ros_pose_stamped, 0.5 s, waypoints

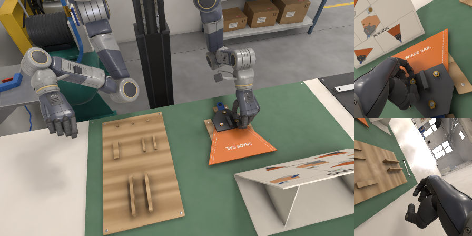R 457 -335 136, 38 -12 -92, 82 51 26, 10, tips 18 29 106, 18 65 108, 6 43 74, -10 40 66, -21 39 59. L 448 235 12, -1 -15 -99, -99 -15 3, 4, tips 17 -33 106, 22 -62 108, 7 -43 73, -10 -40 64, -22 -40 58. Base. Camera 909 -79 699, -61 11 -78, 22 98 -3
right_pose: {position: {x: 0.4571, y: -0.3349, z: 0.1358}, orientation: {x: 0.491, y: 0.847, z: 0.041, w: 0.198}}
right_gripper: {position: 0.0103}
right_thumb: {thumb_x: 0.0179, thumb_y: 0.0288, thumb_z: 0.1064}
right_index: {index_x: 0.0178, index_y: 0.0649, index_z: 0.1078}
right_middle: {middle_x: 0.0060, middle_y: 0.0434, middle_z: 0.0743}
right_ring: {ring_x: -0.0099, ring_y: 0.0401, ring_z: 0.0657}
right_little: {little_x: -0.0210, little_y: 0.0390, little_z: 0.0591}
left_pose: {position: {x: 0.4480, y: 0.2346, z: 0.0116}, orientation: {x: 0.758, y: -0.648, z: 0.045, w: 0.058}}
left_gripper: {position: 0.0040}
left_thumb: {thumb_x: 0.0169, thumb_y: -0.0335, thumb_z: 0.1063}
left_index: {index_x: 0.0220, index_y: -0.0619, index_z: 0.1077}
left_middle: {middle_x: 0.0066, middle_y: -0.0431, middle_z: 0.0727}
left_ring: {ring_x: -0.0097, ring_y: -0.0404, ring_z: 0.0643}
left_little: {little_x: -0.0215, little_y: -0.0396, little_z: 0.0581}
base: {forward: 0.0000, left: 0.0000, turn_left: 0.000}

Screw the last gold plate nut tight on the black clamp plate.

right_pose: {position: {x: 0.4575, y: -0.3346, z: 0.1357}, orientation: {x: 0.491, y: 0.847, z: 0.041, w: 0.197}}
right_gripper: {position: 0.0107}
right_thumb: {thumb_x: 0.0178, thumb_y: 0.0291, thumb_z: 0.1071}
right_index: {index_x: 0.0177, index_y: 0.0645, index_z: 0.1077}
right_middle: {middle_x: 0.0060, middle_y: 0.0435, middle_z: 0.0741}
right_ring: {ring_x: -0.0099, ring_y: 0.0402, ring_z: 0.0649}
right_little: {little_x: -0.0207, little_y: 0.0389, little_z: 0.0592}
left_pose: {position: {x: 0.4492, y: 0.2356, z: 0.0119}, orientation: {x: 0.739, y: -0.670, z: 0.046, w: 0.056}}
left_gripper: {position: 0.0000}
left_thumb: {thumb_x: 0.0195, thumb_y: -0.0508, thumb_z: 0.0967}
left_index: {index_x: 0.0206, index_y: -0.0459, index_z: 0.0988}
left_middle: {middle_x: 0.0067, middle_y: -0.0432, middle_z: 0.0683}
left_ring: {ring_x: -0.0097, ring_y: -0.0404, ring_z: 0.0600}
left_little: {little_x: -0.0205, little_y: -0.0405, little_z: 0.0549}
base: {forward: 0.0001, left: 0.0000, turn_left: 0.000}
